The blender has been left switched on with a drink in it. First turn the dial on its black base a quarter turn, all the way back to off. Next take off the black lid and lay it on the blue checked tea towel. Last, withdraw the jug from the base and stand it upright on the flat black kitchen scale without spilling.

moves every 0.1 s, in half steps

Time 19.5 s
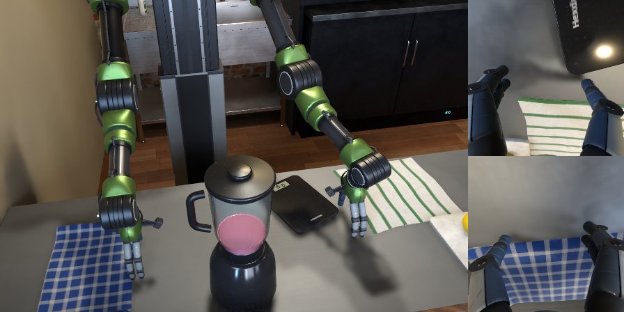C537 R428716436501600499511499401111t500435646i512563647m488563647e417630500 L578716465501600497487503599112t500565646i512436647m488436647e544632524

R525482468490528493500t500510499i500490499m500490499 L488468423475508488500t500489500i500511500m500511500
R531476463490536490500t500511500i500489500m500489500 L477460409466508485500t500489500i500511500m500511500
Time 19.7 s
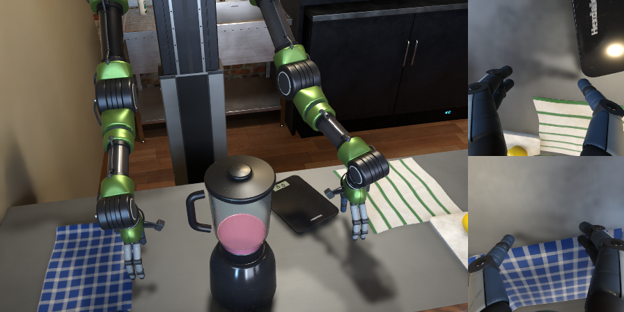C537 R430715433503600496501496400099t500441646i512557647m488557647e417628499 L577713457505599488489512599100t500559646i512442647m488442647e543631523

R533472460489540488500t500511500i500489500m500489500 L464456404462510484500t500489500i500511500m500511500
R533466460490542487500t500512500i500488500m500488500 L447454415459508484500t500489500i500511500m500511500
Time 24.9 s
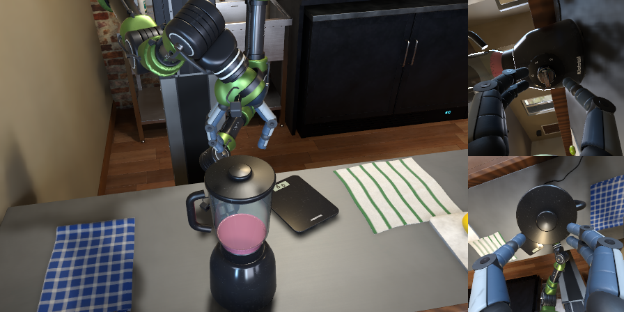C537 R499611414499600500400499502065t500458645i512540646m488540646e447590485 L494701443515505401530595510053t500536646i512466646m488466646e512657572

L502500473
L500500486
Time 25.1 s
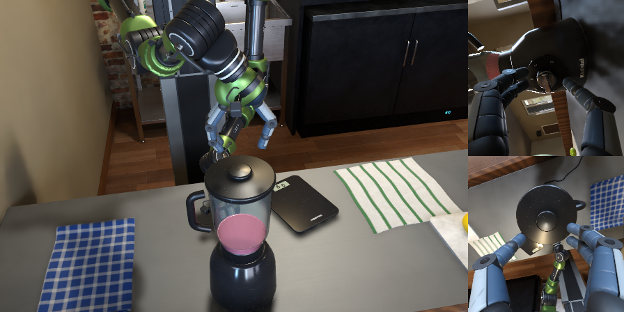C537 R499611414499600500400499502065t500458645i512540646m488540646e447590485 L495701439515506401530595510053t500536646i512466646m488466646e511656570

hold
L500498500
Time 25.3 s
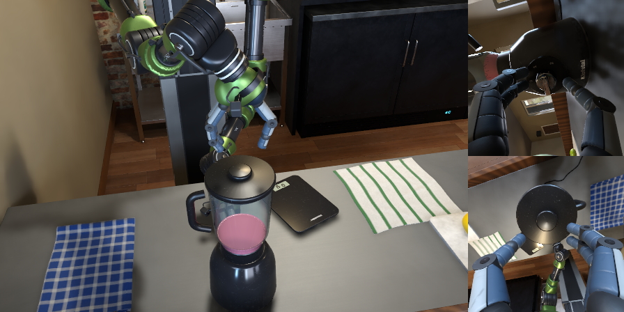C537 R499611414499600500400499502065t500458645i512540646m488540646e447590485 L495701438514506401530595510053t500536646i512466646m488466646e511656569

hold
hold
Lt500495500i500505500m500505500
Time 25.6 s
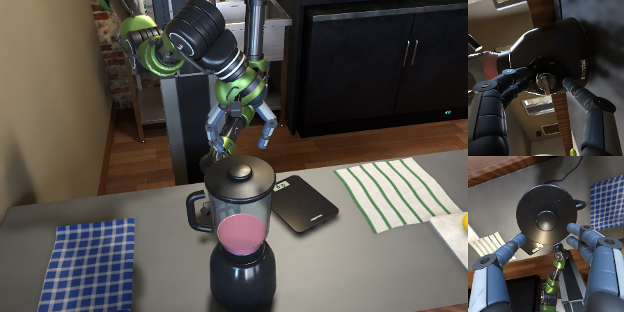C537 R499611414499600500400499502065t500458645i512540646m488540646e447590485 L495701438514506401530595510053t500536646i512466646m488466646e511656569

hold
Lt500495500
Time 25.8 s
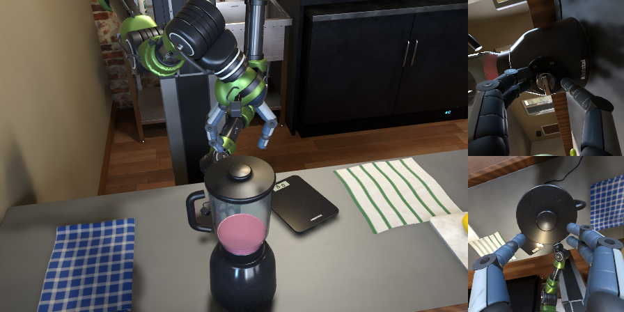C537 R499611414499600500400499502065t500458645i512540646m488540646e447590485 L495701438514506401530595510046t500532646i512469646m488469646e511656569

Lt500495500i500505500m500505500
Lt500495500
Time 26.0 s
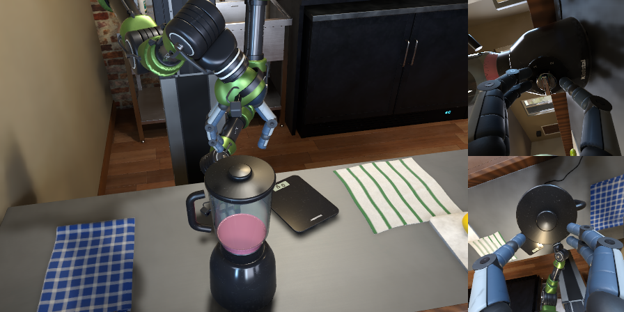C537 R499611414499600500400499502065t500458645i512540646m488540646e447590485 L495701438514506401530595510041t500529646i512471646m488471646e511656569

Lt500495500i500504500m500504500
Lt500495500i500504500m500504500
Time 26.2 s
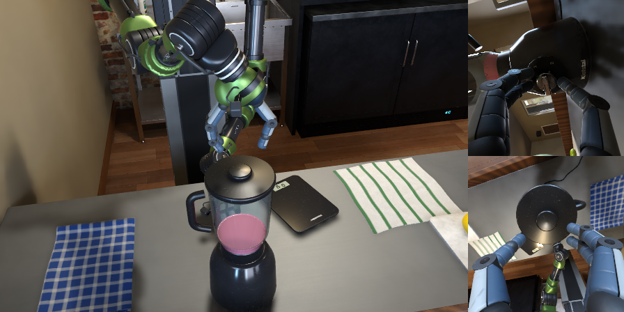C537 R499611414499600500400499502065t500458645i512540646m488540646e447590485 L495701438515506401530595510036t500526646i512474646m488474646e511656569

Lt500495500i500504500m500504500
Lt500495500i500504500m500504500
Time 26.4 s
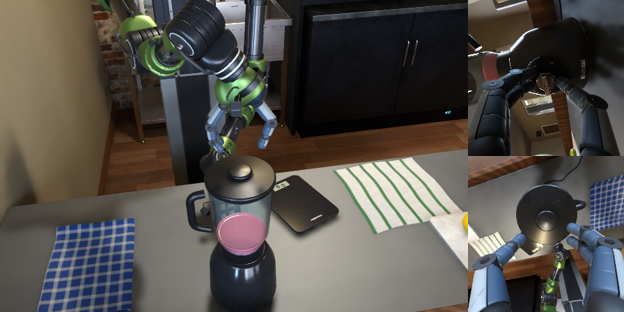C537 R499611414499600500400499502065t500458645i512540646m488540646e447590485 L495701438515506401530595510031t500524646i512476646m488476646e511656569

Lt500500499i500504500m500504500
Lt500501499i500504500m500504500
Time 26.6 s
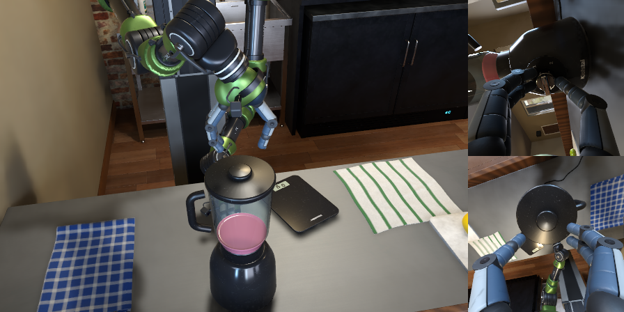C537 R499611414499600500400499502065t500458645i512540646m488540646e447590485 L495701438515506401530595510029t500525645i512479646m488479646e511656569

Li500504500m500504500
Li500504500m500504500
Li500504500m500504500
Lt500501500i500499500m500501500
Lt500493499i500504499m500504499
Lt500486496i500509497m500509497
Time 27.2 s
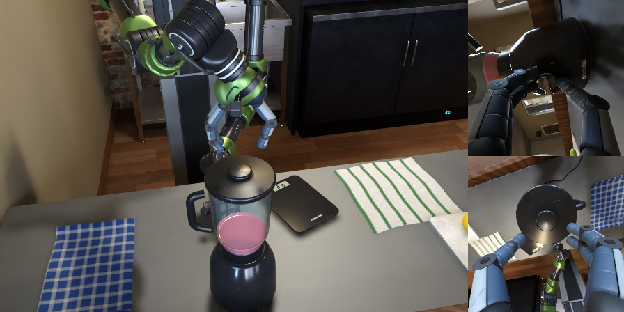C537 R499611414499600500400499502065t500458645i512540646m488540646e447590485 L495701438514506401530595510028t500526645i512481647m488482647e511656569

Lt500484495i500512496m500512496
L500498503500500508500i500512496
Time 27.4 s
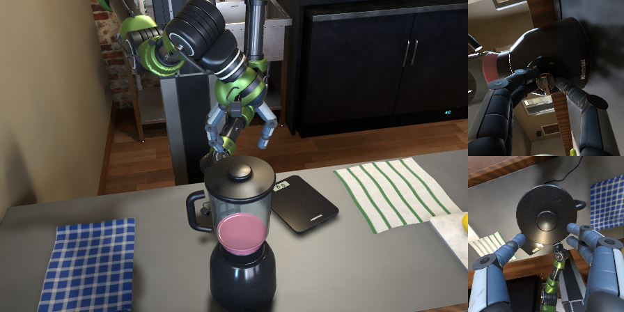C537 R499611414499600500400499502065t500458645i512540646m488540646e447590485 L495701438514506401530595510024t500523645i512482646m488482646e511656569

L500498503497500523500t500484494i500513495m500514495
L500498503495498541500i500513495
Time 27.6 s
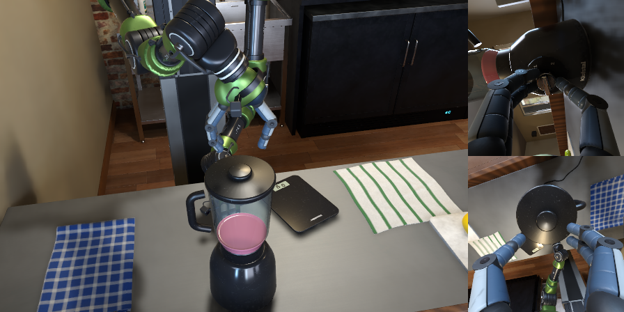C537 R499611414499600500400499502065t500458645i512540646m488540646e447590485 L495701438514506401522597509023t500523645i512482646m488482646e511656569

L500498503492496558500m500514495
L498498504490496573500t500483494i500514495m500515494
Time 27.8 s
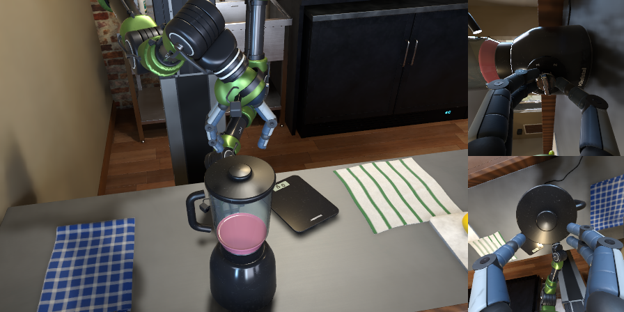C537 R499611414499600500400499502065t500458645i512540646m488540646e447590485 L495701438515506401503600506023t500523645i512483646m488482646e512657570

L498500504490496582500
L497500503488496586500
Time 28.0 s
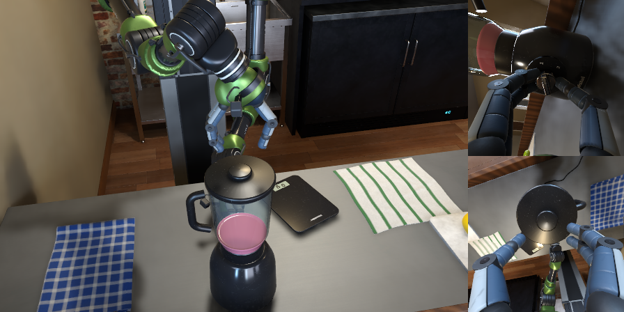C537 R499611414499600500400499502065t500458645i512540646m488540646e447590485 L495701438514506401476597503023t500523645i512483646m488482646e513657572

L497500503487496587500
L497498503488496583500
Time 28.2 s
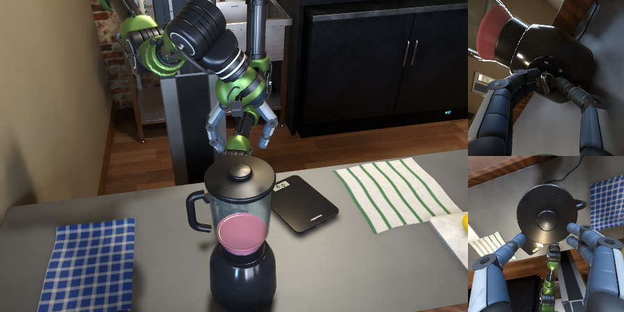C537 R500611414499600500400499502065t500458645i512540646m488540646e447590485 L495701438514506401451587498023t500522645i512482646m488482646e514657573

L497498503490496573500
L497498503491496566500
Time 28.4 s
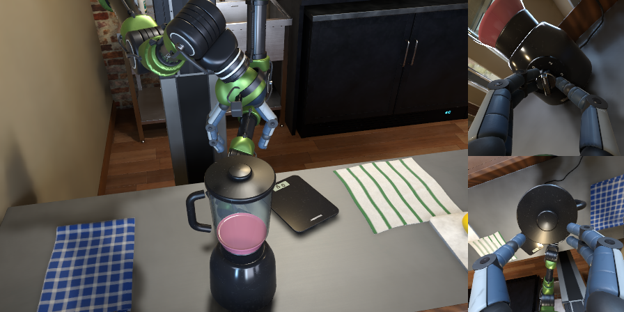C537 R499611414499600500400499502065t500458645i512540646m488540646e447590485 L495701438514506401437577496023t500522645i512483646m488482646e514657574

L497498503492496561500
L497498503492498558500
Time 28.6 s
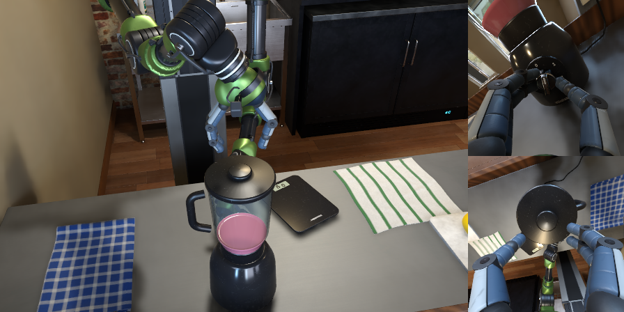C537 R499611414499600500400499502065t500458645i512540646m488540646e447590485 L495701438515506401420560492023t500522645i512482646m488482646e515657574

L497498503492498558500
L497498503492498555500
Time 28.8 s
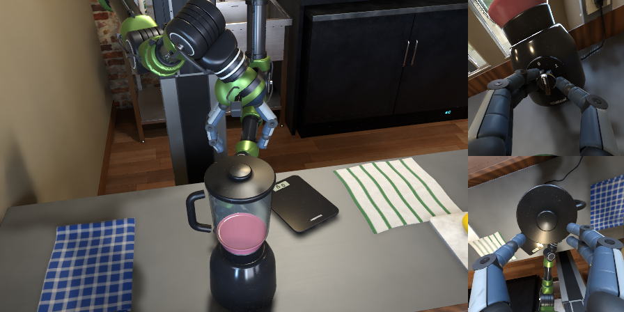C537 R499611414499600500400499502065t500458645i512540646m488540646e447590485 L495701438514506401411545490023t500522645i512482646m488482646e515657574

L497498503492498549500
L497498503494498534500
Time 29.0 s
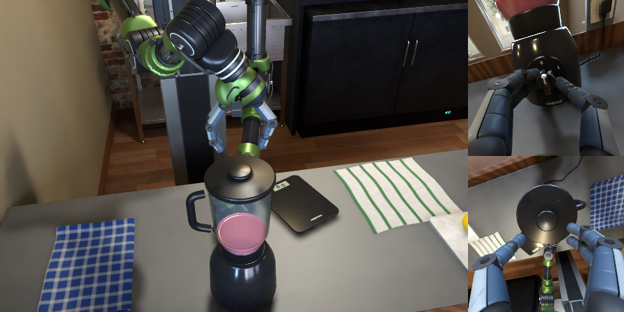C537 R499611414499600500400499502065t500458645i512540646m488540646e447590485 L495701438514506401406531488023t500522645i512482646m488482646e515657573

hold
hold
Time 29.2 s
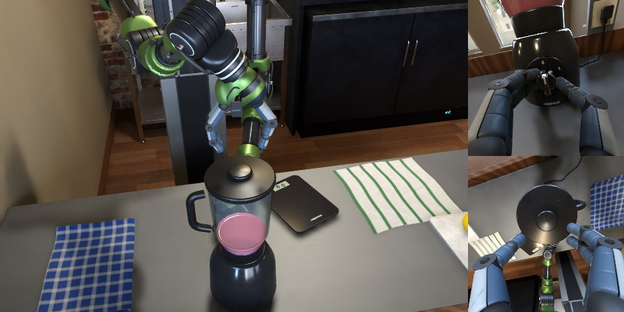C537 R499611414499600500400499502065t500458645i512540646m488540646e447590485 L495701438515506401405527487023t500523645i512483646m488482646e515657573

hold
hold
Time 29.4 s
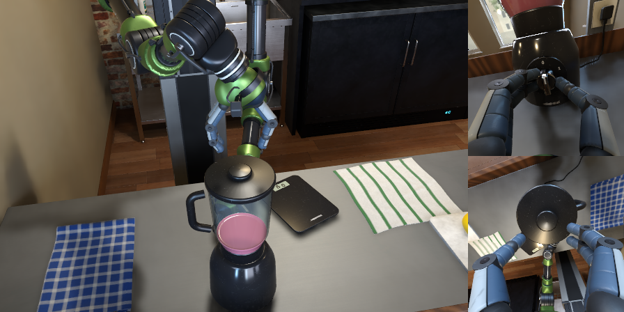C537 R499611414499600500400499502065t500458645i512540646m488540646e447590485 L495701438515506401405527487023t500522645i512483646m488482646e515657573

Lt500485495i500512496m500513496
Lt500499501i500498502m500499501
Lt500529505i500463504m500467504
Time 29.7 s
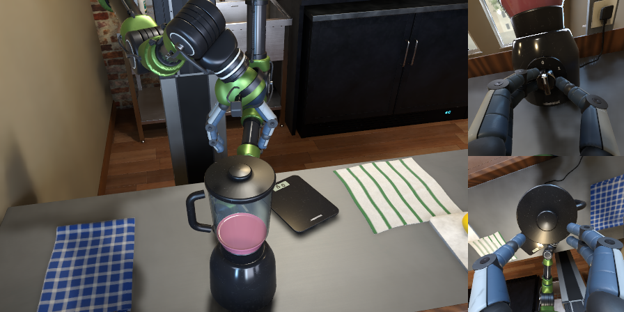C537 R499611414499600500400499502065t500458645i512540646m488540646e447590485 L495701438514506401405527488026t500524646i512480647m488480647e515657573

Lt500563494i500437496m500431492
Lt500572483i500424480m500426483
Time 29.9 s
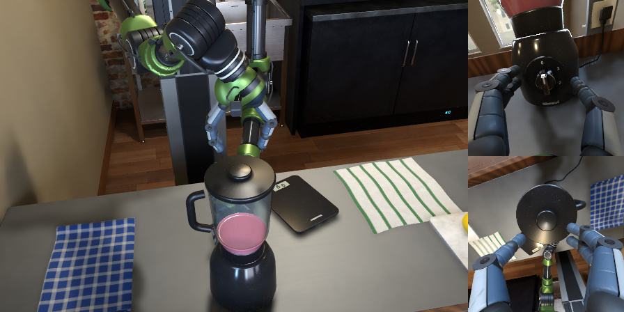C537 R499611414499600500400499502065t500458645i512540646m488540646e447590485 L495701438514506401404527488081t500550649i512451651m488452651e515657573

Lt500551479m500452483
Lt500524484m500474484
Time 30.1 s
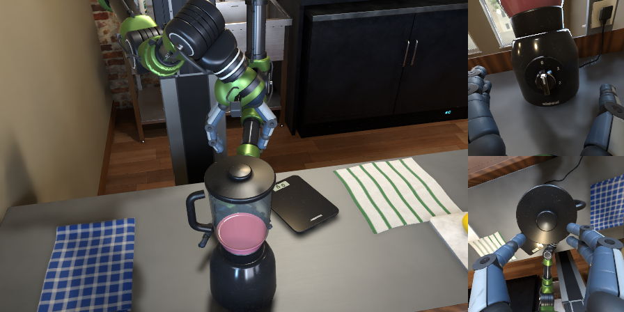C537 R499611414499600500400499502065t500458645i512540646m488540646e447590485 L495701438514506401404527488126t500597632i512404634m488407636e515657573

Lt500510491i500490492
hold
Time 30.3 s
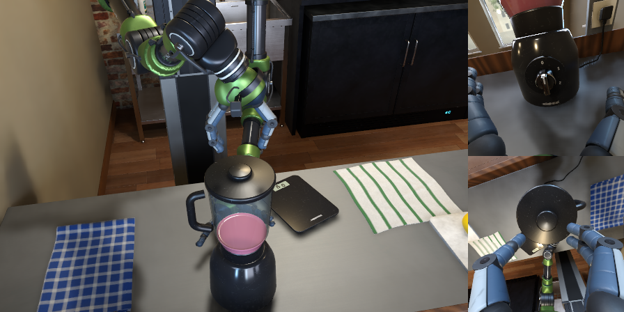C537 R499611414499600500400499502065t500458645i512540646m488540646e447590485 L495701438514506401404527488126t500600629i512399630m488400630e515657573

L501494501500502500500t500495504i500505503m500504502
R497506503 L504480499501506504500t500487509i500513509m500513508
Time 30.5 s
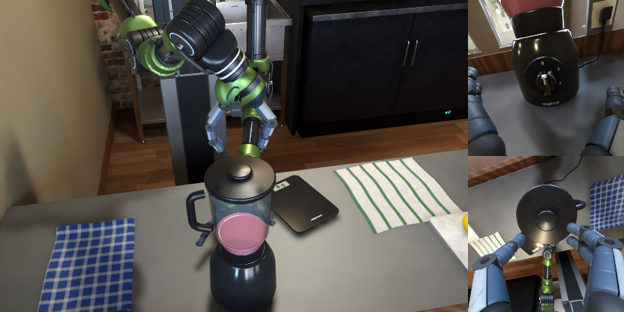C537 R499611414499600500400499502065t500458645i512540646m488540646e447590485 L495701438514506401404527488126t500600629i512401630m488400630e515657573

R496514501 L509462495500512508500i500513508m500513508
R494526503 L513440490501518513500t500490506i500511507m500511507
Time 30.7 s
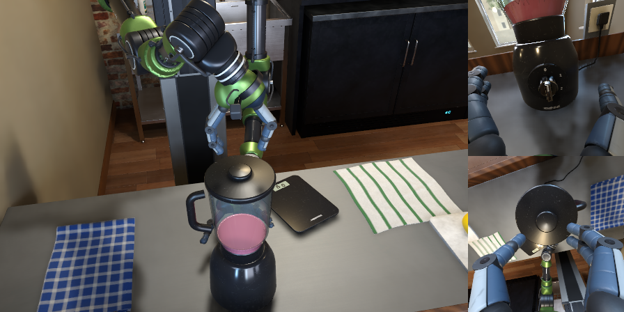C537 R499613414499600500400499502065t500458645i512540646m488540646e447591485 L496697437509506401403523492126t500589637i512411637m488411637e515657574

R494532503 L517422486502524517500t500494504i500508505
R494538503 L522402485507528519500t500496503m500505504
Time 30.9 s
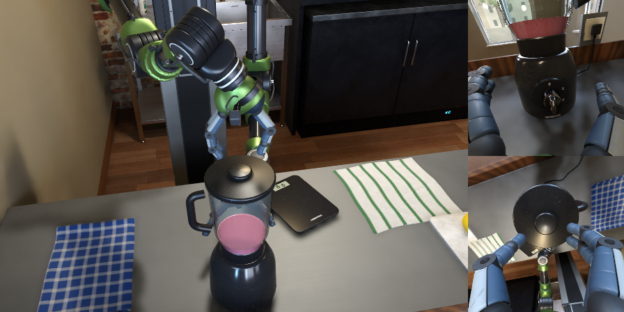C537 R499616414499600500400499502065t500458645i512540646m488540646e447593486 L497690435501508400402518500126t500586639i512415640m488414639e516657574

R496538501 L524390485509530519500t500498501i500502501m500502501
R496536501 L526384486511532517500t500491504i500507503m500508503
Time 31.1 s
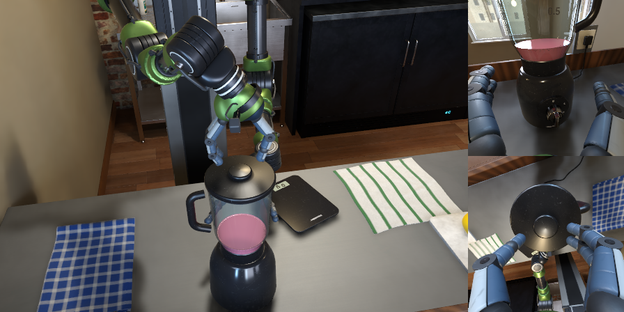C537 R498619414499600500400499502065t500458645i512540646m488540646e446595486 L499680434491511401401512510126t500584640i512417641m488416641e516657573

R497534503 L526384486512532516500t500498501i500502501m500503501
R497528503 L520390481514530514500t500495503i500505503m500505503
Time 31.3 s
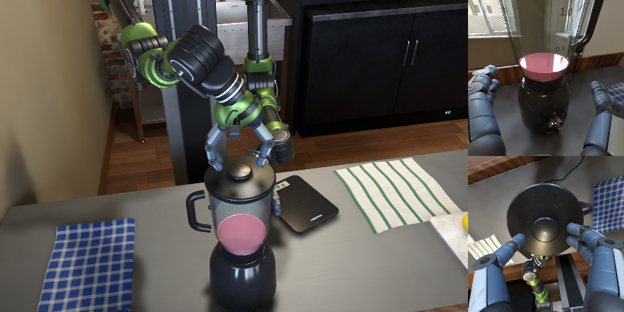C537 R498622414499600500400499502065t500458645i512540646m488540646e446596487 L501672433483513402402508518126t500580641i512420642m488420642e518657570

R497524503 L513404471512524513500t500493503i500506503m500506503
R497520503 L498438452508516509500
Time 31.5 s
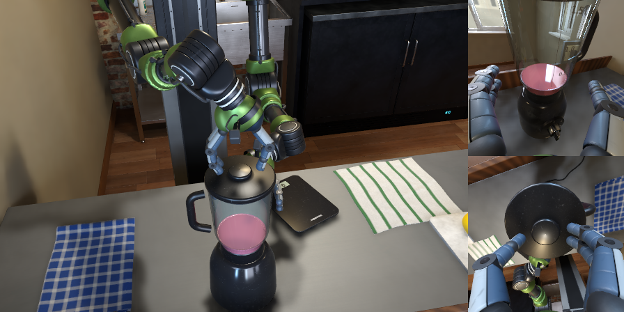C537 R498625413499600500400499502065t500458645i512540646m488540646e446598487 L502662430473517405404502528126t500576643i512423644m488423644e519656565

R497514503 L486472439t500506497i500495497m500495498
R498506504 L480496436501504501500m500493497
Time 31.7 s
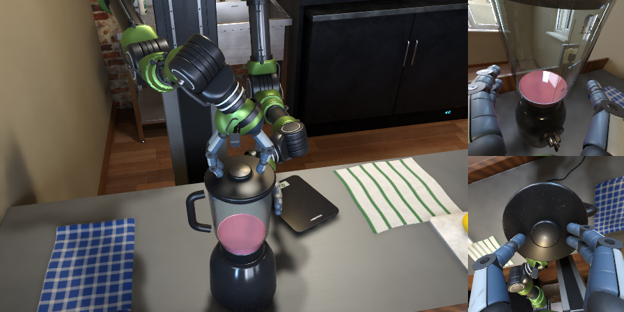C537 R498626413499600500400499502065t500458645i512540646m488540646e445598488 L501660424471518406405500530126t500579642i512422643m488421643e520654558

R498502504 L480504444i500493497
L483506459t500503499i500497499
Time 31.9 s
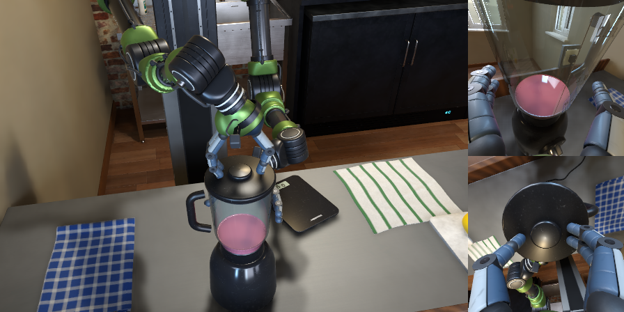C537 R498627413499600500400499502065t500458645i512540646m488540646e445599488 L499661418470518406405500530126t500584640i512417641m488418642e521652553

L488504473
L493502487
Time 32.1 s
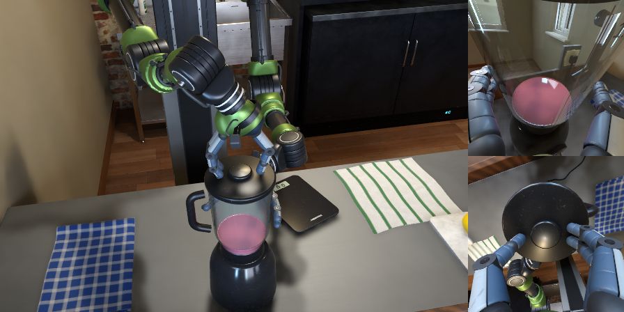C537 R498627413499600500400499502065t500458645i512540646m488540646e445599488 L499661416470518406405500530126t500584640i512417641m488418641e521651550

L496500496
hold
hold
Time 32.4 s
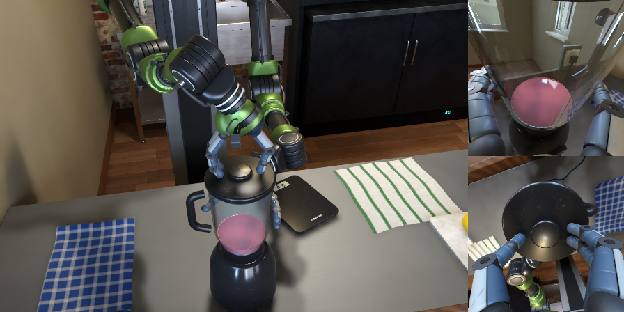C537 R498626414499600500400499502065t500458645i512540646m488540646e445599488 L498662415470518406405500530126t500584640i512417641m488418641e521651549

Rt500501500i500499500m500499500 Lt500498501i500501501
Rt500505500i500495500m500495500 Lt500494503i500505503m500504502
Li500506503
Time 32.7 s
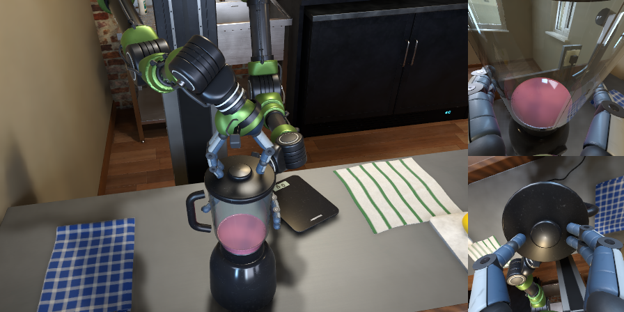C537 R498626414499600500400499502063t500459645i512539646m488539646e445599488 L498662415470518406405500530126t500582641i512418642m488418642e521651549

Rt500505500i500495500m500495500 Lt500496503i500506504m500504503
Rt500505500i500495500m500495500 Lt500497502i500505503
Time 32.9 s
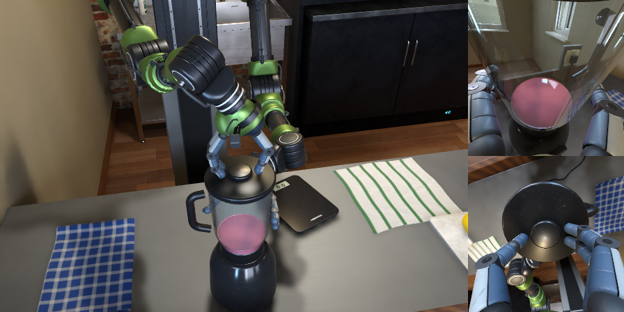C537 R498626413499600500400499502056t500463645i512536646m488536646e445599488 L498662415470518406405500530126t500579643i512422644m488421643e521651549

Rt500505500i500495500m500495500 Lt500496502i500505502m500503502
R497498503t500505500i500495500m500495500 Lt500494502i500502501m500505503
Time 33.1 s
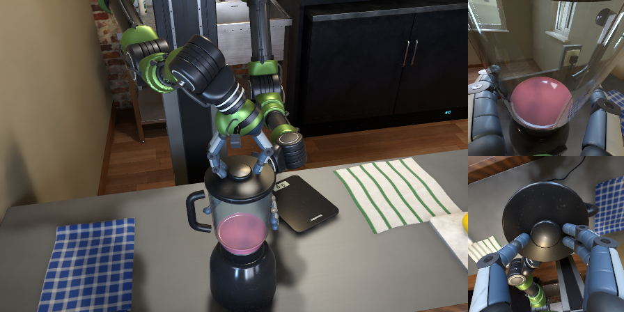C537 R498626414499600500400499502050t500466645i512533647m488533647e445599488 L499662415470518406405500530126t500577644i512424646m488422644e521651549

Rt500505500i500495500m500495500 Lt500495501m500506502
Rt500501500i500495500m500495500 Lt500494501m500506502
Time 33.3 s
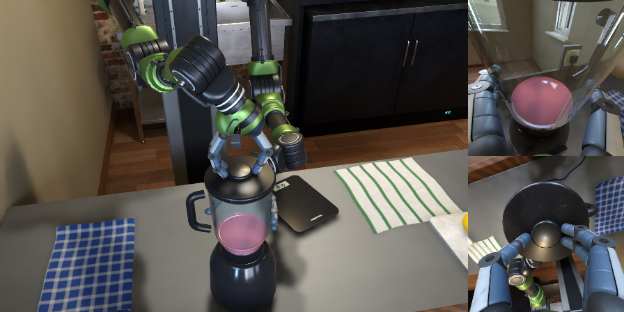C537 R499626413499600500400499502047t500468646i512532647m488531647e445599488 L499662415470518406405500530126t500573646i512424646m488425646e521651549

Rt500501500i500499500m500499500 Lt500495500m500505501
Rt500511497i500493498m500493498 Lt500496500i500501500m500505500
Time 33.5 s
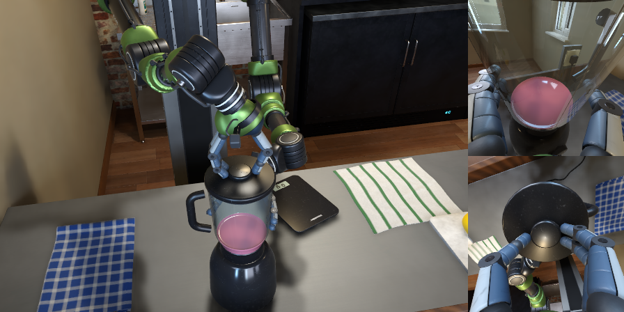C537 R498626413499600500400499502046t500467646i512531647m488530647e445599488 L499662415470518406405500530126t500570646i512423646m488428647e521651549

Rt500521494i500487497m500487497 Lt500501500i500503501m500501500
Rt500525491i500482495m500482495 Lt500491503i500511504m500508503
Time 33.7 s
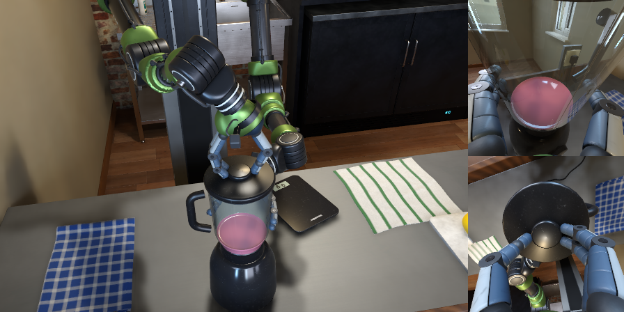C537 R498626413499600500400499502044t500469645i512530646m488530646e445599488 L499662415470518406405500530126t500570645i512424646m488428646e521651549

Rt500523492 Lt500479505i500518506m500517505
Rt500523493i500480495m500481495 Lt500472504i500522506m500522505
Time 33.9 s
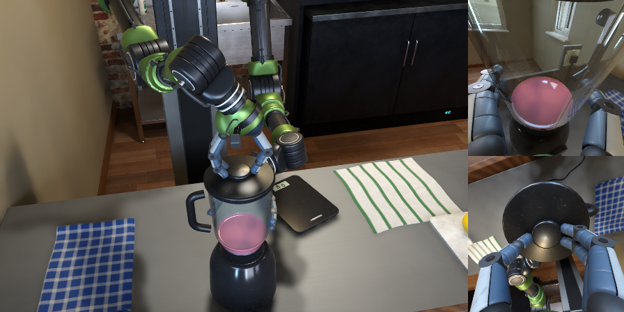C537 R498626413499600500400499502042t500471644i512531646m488530646e445599488 L499662416470518406405500530122t500567647i512427647m488429647e521651549

R497486503500500500500 Lm500522505
R497470503
